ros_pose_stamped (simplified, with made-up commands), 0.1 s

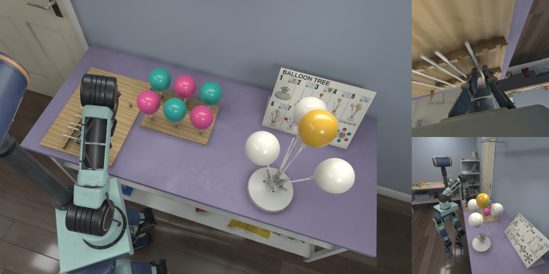R -48 471 39, -55 39 -74, -58 -82 0, 17. Base. Camera 244 -297 1225, 19 45 -87, 95 -31 5
pose: {position: {x: -0.0485, y: 0.4711, z: 0.0394}, orientation: {x: -0.889, y: 0.282, z: 0.344, w: 0.108}}
gripper: {position: 0.0170}
base: {forward: 0.0000, left: 0.0000, turn_left: 0.000}

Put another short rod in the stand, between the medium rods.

pose: {position: {x: -0.0493, y: 0.4714, z: 0.0393}, orientation: {x: -0.891, y: 0.282, z: 0.340, w: 0.107}}
gripper: {position: 0.0000}
